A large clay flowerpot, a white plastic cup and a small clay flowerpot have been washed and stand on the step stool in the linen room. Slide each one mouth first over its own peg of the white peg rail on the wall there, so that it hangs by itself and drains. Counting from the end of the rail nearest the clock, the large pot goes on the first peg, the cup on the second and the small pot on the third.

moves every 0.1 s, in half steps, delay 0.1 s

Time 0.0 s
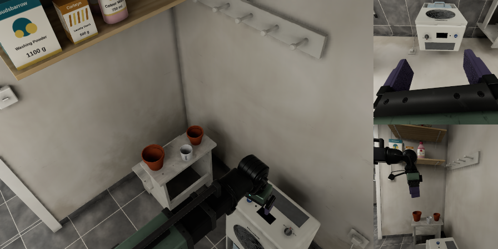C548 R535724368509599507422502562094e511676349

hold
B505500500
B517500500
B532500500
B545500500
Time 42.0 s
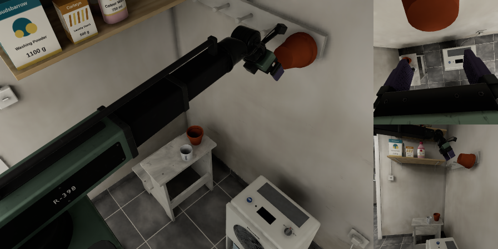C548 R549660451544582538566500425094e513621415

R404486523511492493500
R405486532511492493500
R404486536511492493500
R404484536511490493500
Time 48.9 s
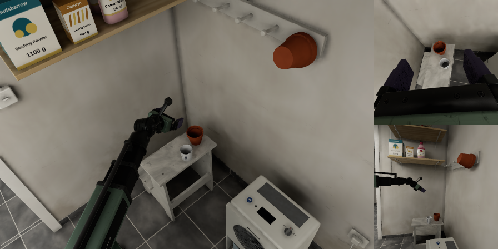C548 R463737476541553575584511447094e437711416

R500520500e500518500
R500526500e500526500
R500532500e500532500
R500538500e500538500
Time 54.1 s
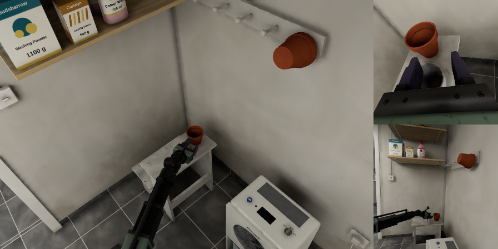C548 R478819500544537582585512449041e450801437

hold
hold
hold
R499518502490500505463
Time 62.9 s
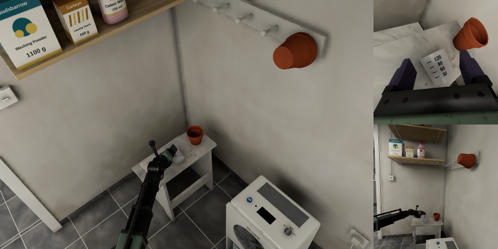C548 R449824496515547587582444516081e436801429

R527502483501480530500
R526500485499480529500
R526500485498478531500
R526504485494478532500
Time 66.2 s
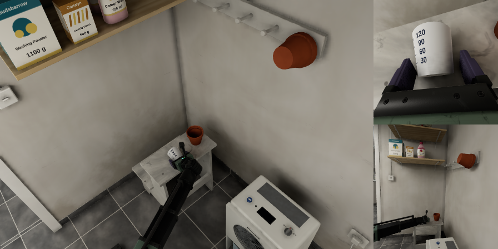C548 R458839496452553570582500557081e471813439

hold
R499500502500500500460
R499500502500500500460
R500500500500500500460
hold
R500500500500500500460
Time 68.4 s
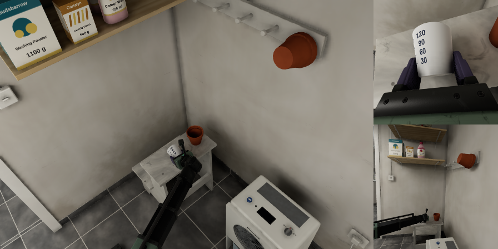C548 R458832496452553570582500557060e471805439

R500450500e503458499
R500446500e503456497
R500446500e503458499
R500448500498500499500e503458499
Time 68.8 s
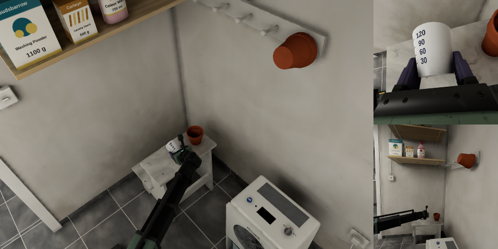C548 R458821496452552570582500557060e471794439

R500450500e503458499
R500448500e501458498
R500450500e500458500
R500452500e500458500
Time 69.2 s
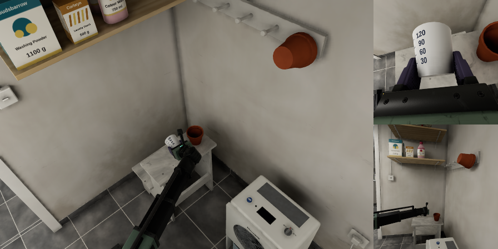C548 R458812496451551571582500557060e471787439

R500452500e500458500
R500450500e500458500
R500450500e500458500
R500450500e500458500
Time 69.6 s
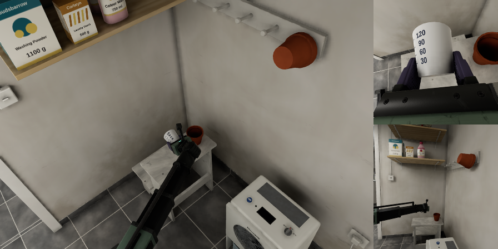C548 R458801496451551571582500557060e471774439

R500450500e500458500
R500448500e500458500
R500448500e501458498
R500452500e500458500
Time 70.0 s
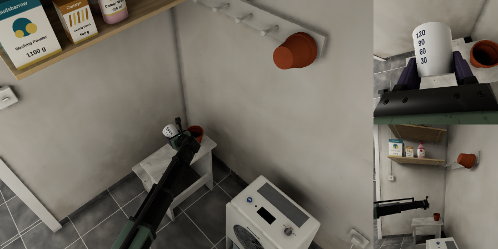C548 R458791496451551571582500557060e471765439

R500452500e500458500
R500450500e500458500
R500448500e500458500
R500450500e500458500
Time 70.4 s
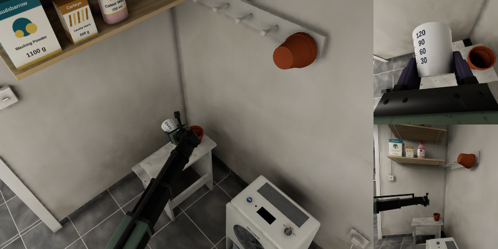C548 R458782496451551571582500557060e471757439

R500450500e500458500
R500450500e500458500
R500450500e500458500
R500450500e500458500
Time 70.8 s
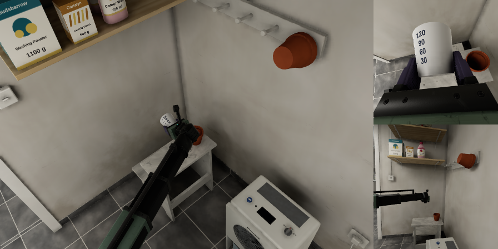C548 R458771496451551571582500557060e471744439

R500450500e500458500
R500450500e500458500
R500450500e500458500
R500452500e500458500
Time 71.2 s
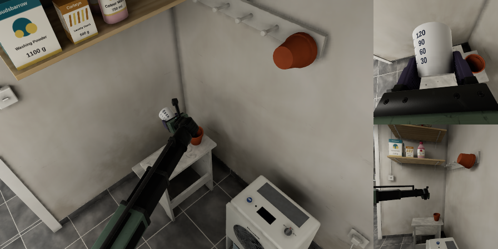C548 R458761496451551571582500557060e471735439

R500452500e500458500
R500450500e500458500
R500450500e500458500
R500450500e500458500
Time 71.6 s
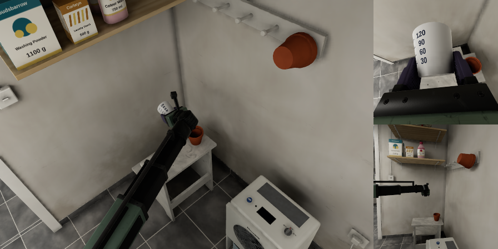C548 R458751496451551571582500557060e471725439

R500454500e500458500
R500460500e499458502
R500468500e499464502
R500476500e499476502
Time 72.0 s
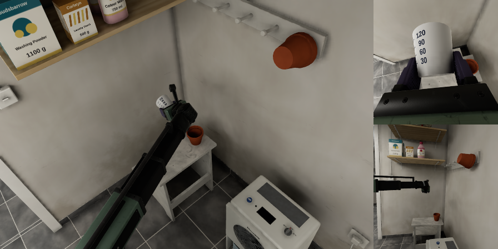C548 R458743496452552570582500557060e471717439

R500484500e500484500
R500492500e500492500
hold
hold
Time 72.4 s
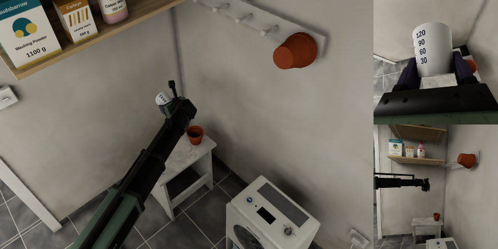C548 R458739496452553570582500557060e471713439

R518502497498508499500
R535504495498518499500
R549504491497526497500
R558506490495532496500
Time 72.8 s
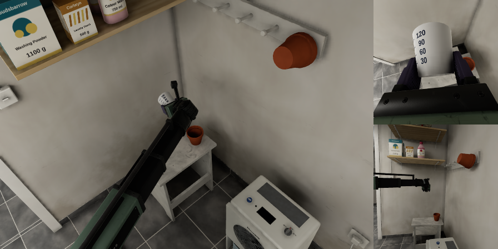C548 R463739495458554573587500549060e473713436

R563506489494534498500
R563508487494534498500
R566508486494536498500
R568508486494536498500
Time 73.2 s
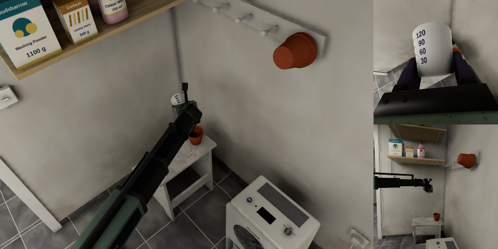C548 R475741493476557578596501529060e475713433

R565508488494536498500
R565508488494536498500
R566508486496536499500
R566508486496536499500
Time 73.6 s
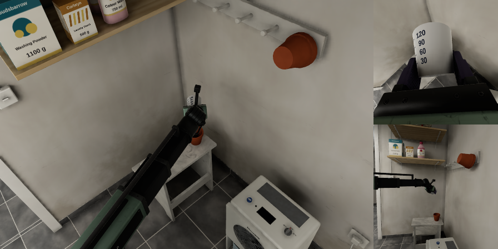C548 R490742490498561580600500502060e478713430

R566508486494536500500
R566506484494536500500
R566506484494536500500
R564506483493536502500
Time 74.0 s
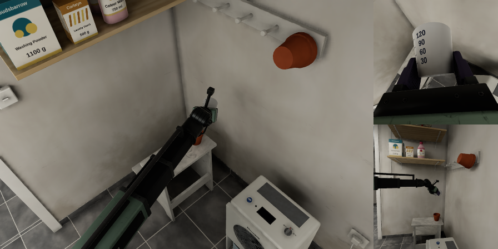C548 R504744487519563575597500475060e482713429

R564506483495536503500
R564506483495534503500
R564508485495534503500
R564508485495536503500
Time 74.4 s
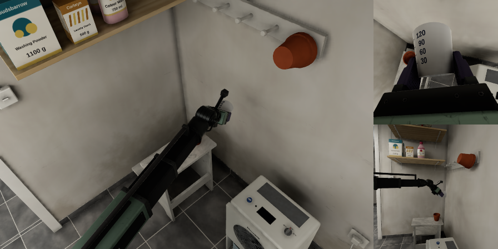C548 R521745483538567564585501448059e489713431

R563508483496536501500
R556506483496532501500
R546504488497526503500
R537504491497522503500
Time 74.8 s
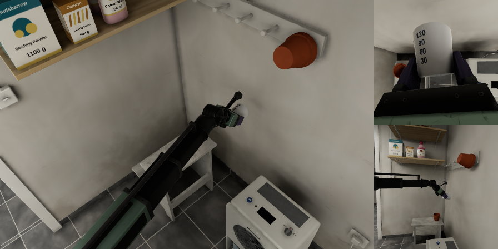C548 R533747479551569550570500428059e495713435

R521502494
hold
hold
hold
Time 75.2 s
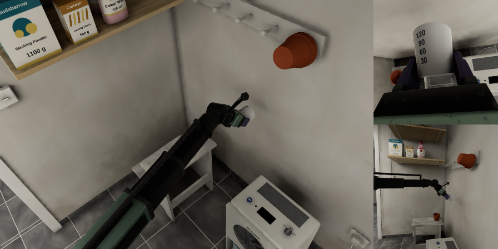C548 R537747478554571546565500424060e497713436

hold
R502498501
R502490501e500492500
R500482500e499482502
R498474499e498474499
R500470500e500468500
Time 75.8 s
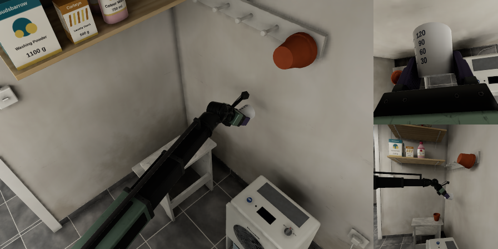C548 R537745478554570546565500424060e497711436

R500462500e500464500
R500456500500502500500e498460499
R500450500e496456499
R500444500e497456497
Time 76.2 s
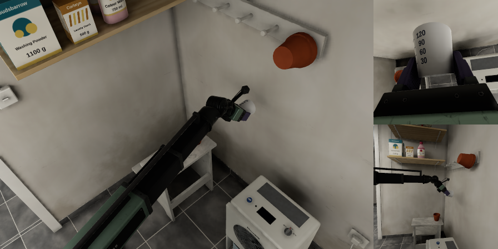C548 R537737478554570546564500423060e497703436

R500444500e497458495
R500446500e499458497
R500450500e501458498
R500448500e501458498
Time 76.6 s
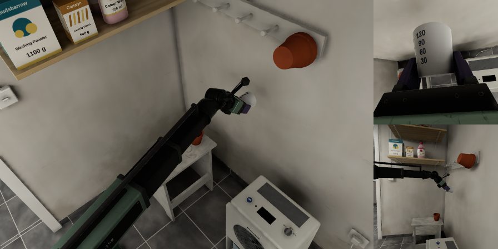C548 R537726478556569546564500423060e496693435

R500450500e501458498
R500450500e501458498
R500450500e501458498
R500450500e499458497
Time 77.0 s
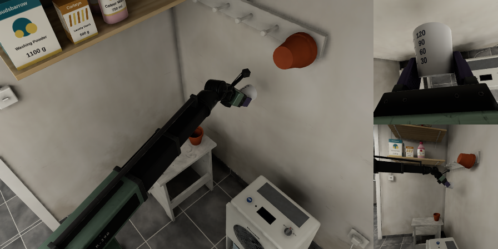C548 R537715478555569546564500423060e496680435

R500448500e499458497
R500448500e499458497
R500448500e499458497
R500448500e499458497
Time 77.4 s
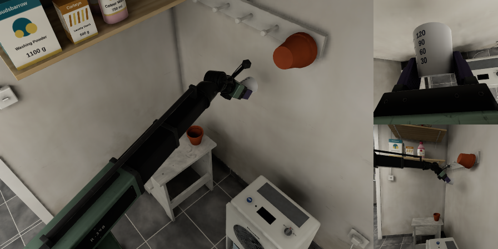C548 R537706478555569546564500423060e496673435

R500450500e501458498
R500450500e501458498
R500450500e501458498
R500450500e499458497
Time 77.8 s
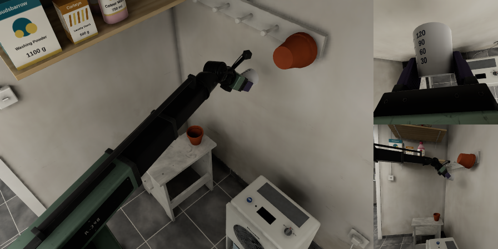C548 R537695478555569546564500423060e496660435

R500450500e499458497
R500446500e499458497
R500448500e499458497
R500450500e501458498
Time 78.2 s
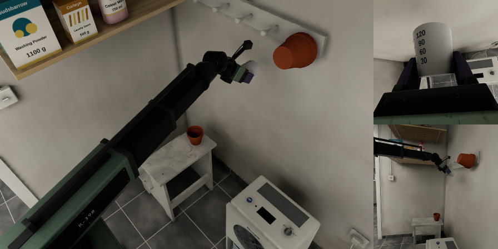C548 R537686478556569546564500423060e496653435

R500450500e501458498
R500450500e499458497
R500448500e499458497
R500450500e499458497
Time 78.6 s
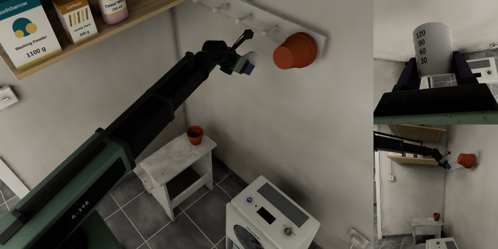C548 R537675478555569546564500423060e496640435

R500448500e499458497
R500448500e499458497
R500450500e501458498
R500454500e502458501
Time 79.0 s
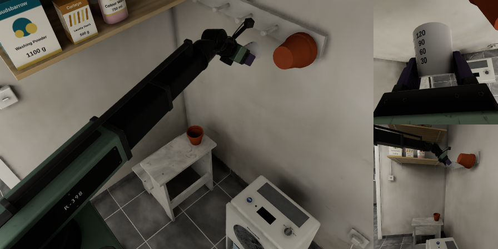C548 R537665478555569546564500423060e496630435

R500462500e504458501
R500470500e504466501
R500478500e500478500
R500486500e501488498
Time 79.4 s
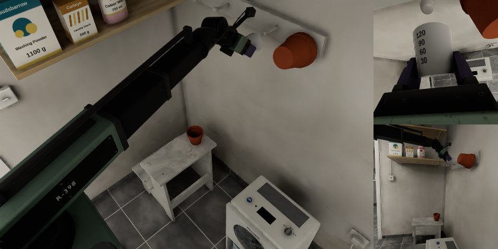C548 R537658478554571545564500423060e497623436

hold
hold
hold
hold
R522500518
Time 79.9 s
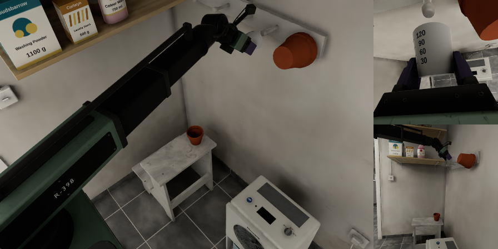C548 R537656478554571545564500423060e497622436

R543500535
R553500543
R549500542
R539500534
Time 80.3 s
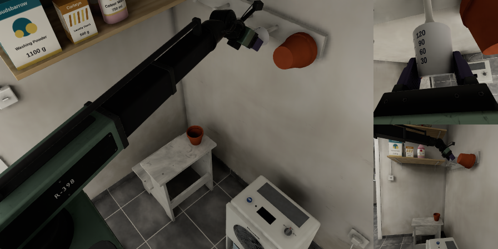C548 R545657485554571545564500423059e504622442

R531502527499500502500
R523506520497500503500
R516510514494498506500
R510516508490500511500
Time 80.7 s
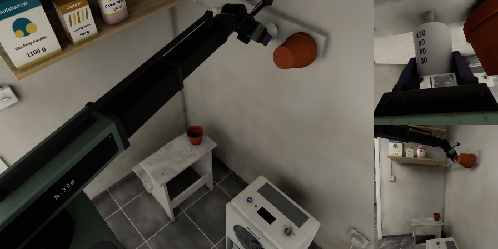C548 R553657492553573544564500423059e513622450

R505518504490500511500
R503510503493500508500
R500504500
hold
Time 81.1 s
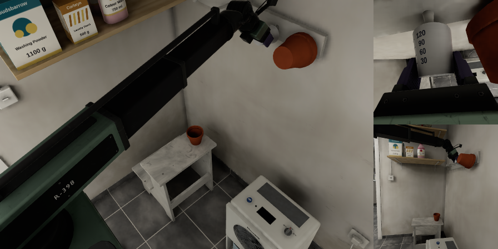C548 R554660492548578540564500423059e516622453

hold
R502504501499500502524
hold
hold
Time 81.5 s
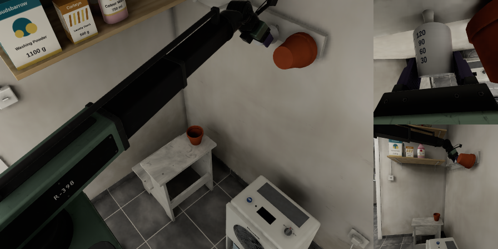C548 R554660492548578540564500423059e516622453

hold
hold
hold
hold
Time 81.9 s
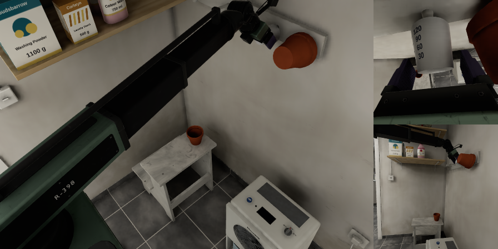C548 R554660492548578540564500423084e516622453

hold
hold
R480500483
R459500465
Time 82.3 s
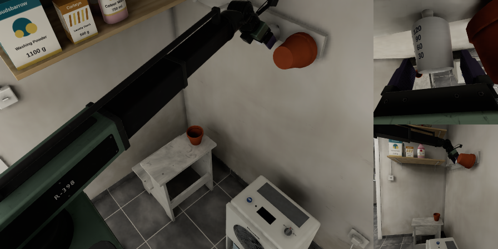C548 R554660492547578540564500423084e516622453

R442498452
R435500449
R423498460501498498500
R413494476503494497500
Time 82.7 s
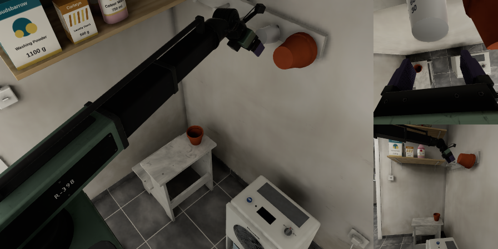C548 R538660481548578541565500424084e500622441

R411490502508492496500
R410488525510490495500
R410486536511488493500
R412484538511486493500
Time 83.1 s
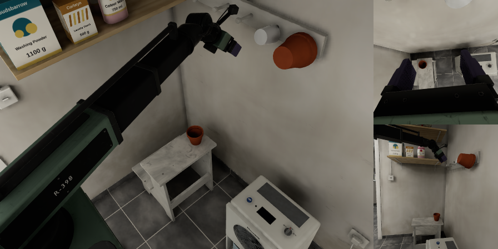C548 R518657484548572550570502429084e482622438

R412484536511486493500
R410484536511488493500
R407484534513488494500
R407482533512486496500
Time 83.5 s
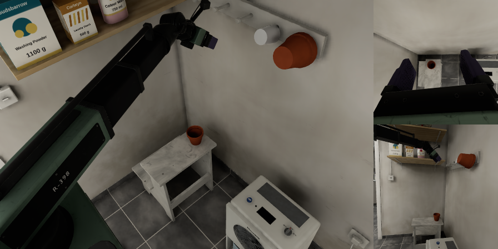C548 R497654492546565560577504436084e465622440

R412484530512488496500
R420486526512488496500
R432488522509490497500
R448490517507492498500
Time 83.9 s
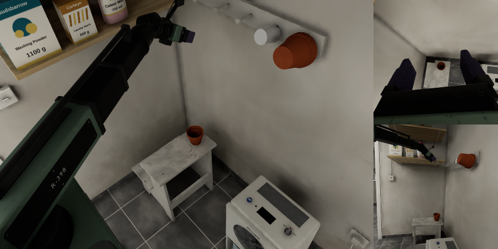C548 R479651498543559569582506443084e451622441

R470494509504496499500
hold
hold
hold
hold
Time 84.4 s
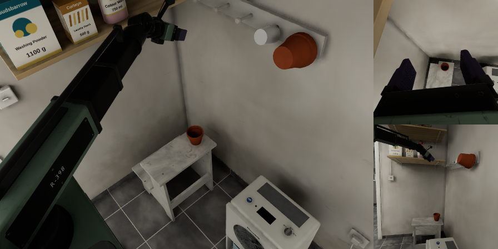C548 R476650499542557571583507445084e448622441

R500504500
R500510500e500510500
R500518500e501518498
R500526500e501526498
R500532500e501532498
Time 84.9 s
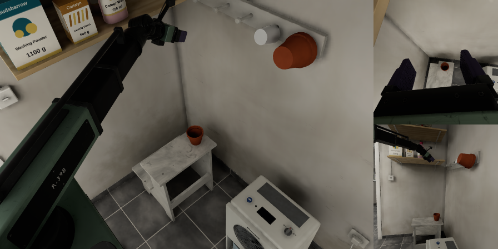C548 R476653499542557571583507445084e448626441

R500538500e500538500
R500544500e502540501
R500552500e501544503
R500558500e503544503
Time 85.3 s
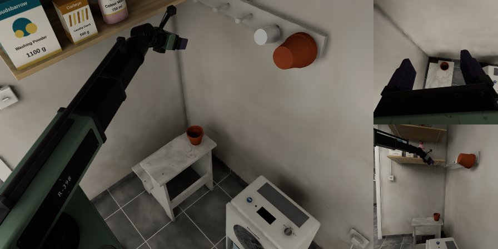C548 R476662499542557570583507445084e448635441

R500554500e501542503
R500552500e502542501
R500548500e500542500
R500550500e502542501
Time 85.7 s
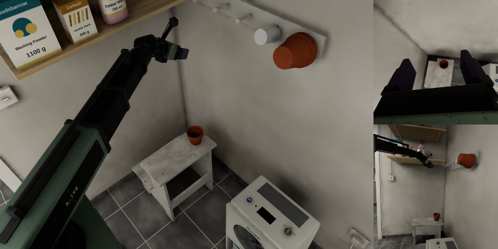C548 R476672499541559570583507445084e448645441

R500550500e502542501
R500550500e502542501
R500550500e500542500
R500550500e500542500
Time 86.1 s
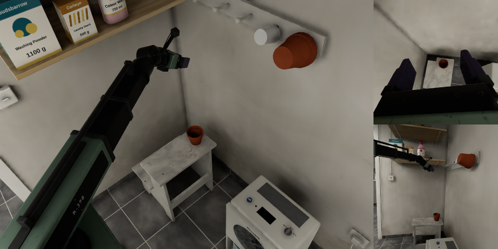C548 R476682499541559570583507445084e448655441

R500550500e502542501
R500552500e502542501
R500552500e502542501
R500548500e500542500
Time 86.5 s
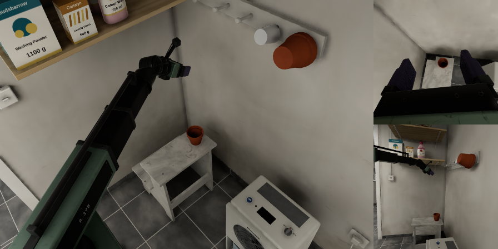C548 R476691499541559570583507445084e448662441

R500548500e500542500
R500550500e500542500
R500550500e500542500
R500550500e500542500
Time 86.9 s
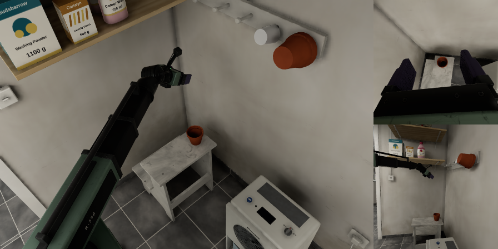C548 R476702499541559570583507445084e448675441

R500552500e502542501
R500550500e500542500
R500548500e500542500
R500548500e500542500
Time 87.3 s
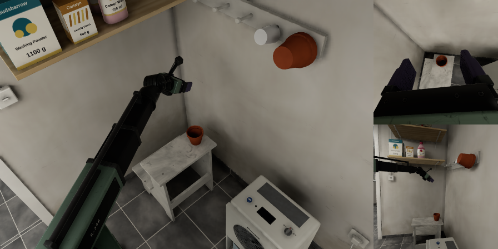C548 R476712499542559570583507445084e448685441

R500550500e500542500
R500552500e502542501
R500550500e500542500
R500550500e500542500
